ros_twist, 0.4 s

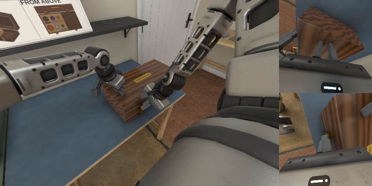R 328 -272 89, 39 26 -88, 91 0 41, 0. L 441 -217 142, 8 -31 -95, 97 23 0, 19. Base. Head -40 45. Camera 97 -50 499, 55 -46 -70, -64 -77 0

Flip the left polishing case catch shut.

right_twist: {linear: {x: -0.043, y: 0.001, z: 0.000}, angular: {x: 0.00, y: 0.00, z: 0.00}}
right_gripper: {position: 0.000}
left_twist: {linear: {x: 0.000, y: 0.000, z: 0.000}, angular: {x: 0.00, y: 0.00, z: 0.00}}
left_gripper: {position: 0.020}
cmd_vel: {linear: {x: 0.000, y: 0.000}, angular: {z: 0.000}}
head: {pan: 0.00, tilt: 0.00}
